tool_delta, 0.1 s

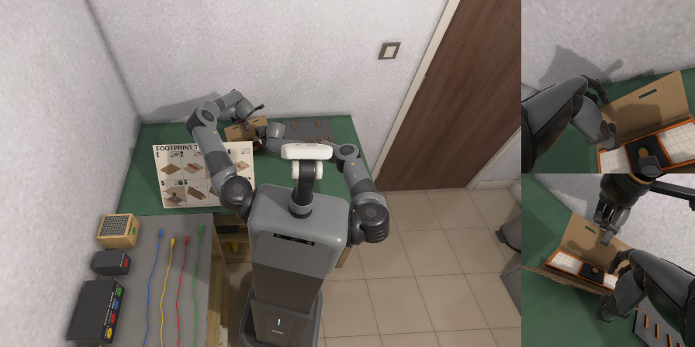R -15 1101 1062, -11 99 5, -27 -8 96, 27, tips 18 18 107, 27 78 109, 6 44 75, -13 40 66. L -115 1082 1165, 8 100 2, 56 -3 -83, 25, tips 17 -15 108, 26 -69 103, 6 -43 75, -13 -40 67. Base. Camera 2026, -1 79 61, 100 2 0

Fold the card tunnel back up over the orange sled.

R500502509500500500499t502500499i500500500m500500500r500500500 L501500512497499500499t500500500i500501504m500500500r500500500 B500500500
